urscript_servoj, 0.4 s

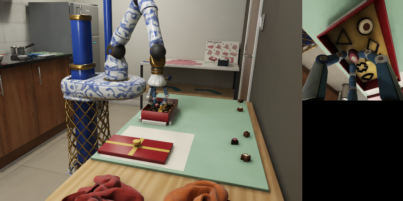R joints 15 29 -23 122 20 33 6, 373 -223 62, 0 0 -100, 51 -86 0, 33, tips 0 -25 147, 22 12 146, -21 12 147. Torso joints 507. Base. Camera 670 -1344 424, -27 92 -29, 96 28 2
servoj([0.2701, 0.5025, -0.4056, 2.1266, 0.3488, 0.5737, 0.1074])
rq_move(195)
set_thumb([0.000, -0.025, 0.147])
set_index([0.022, 0.012, 0.146])
set_middle([-0.021, 0.012, 0.147])
set_torso([0.507])
set_base([0.000, 0.000, 0.0000])

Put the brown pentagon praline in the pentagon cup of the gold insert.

servoj([0.2367, 0.4522, -0.4381, 2.1145, 0.3100, 0.6341, 0.1457])
rq_move(194)
set_index([0.022, 0.013, 0.146])
set_middle([-0.022, 0.012, 0.147])
